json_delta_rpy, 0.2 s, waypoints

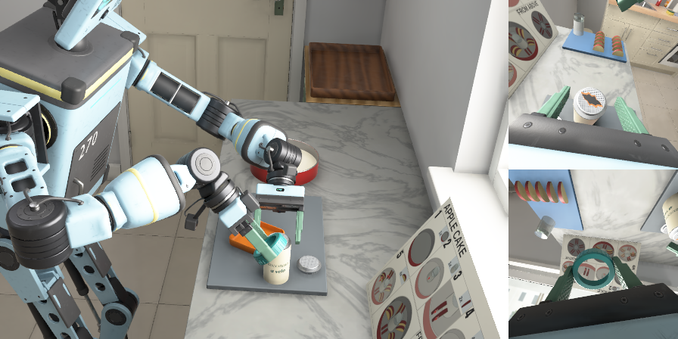R 586 -286 241, 70 -6 -72, -27 90 -34, 68. L 573 -98 129, 14 -83 -55, -99 -16 0, 82. Camera 775 -1301 1045, -18 84 -52, 97 23 3

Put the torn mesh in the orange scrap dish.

{"right": {"position": {"x": 0.6, "y": -8.8, "z": 3.7}, "rotation": {"roll": -0.1, "pitch": -2.2, "yaw": -0.1}, "grip": 0.52}, "left": {"position": {"x": -0.2, "y": 2.0, "z": 5.4}, "rotation": {"roll": 2.2, "pitch": 0.2, "yaw": 0.0}}}
